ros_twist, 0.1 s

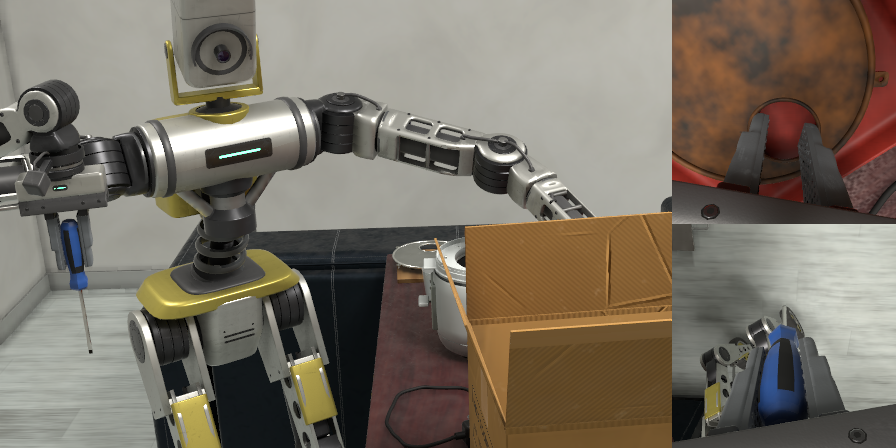R 298 -329 363, 0 0 -100, -33 -94 0, 24. L 541 418 27, 0 0 -100, -17 -99 0, 24. Base. Camera 1553 -581 817, -84 44 -33, 48 87 -7

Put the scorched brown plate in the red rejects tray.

right_twist: {linear: {x: 0.000, y: 0.000, z: 0.000}, angular: {x: 0.00, y: 0.00, z: 0.00}}
right_gripper: {position: 0.000}
left_twist: {linear: {x: 0.001, y: 0.001, z: -0.037}, angular: {x: 0.00, y: 0.00, z: 0.00}}
left_gripper: {position: 0.033}
cmd_vel: {linear: {x: 0.000, y: 0.000}, angular: {z: 0.00}}
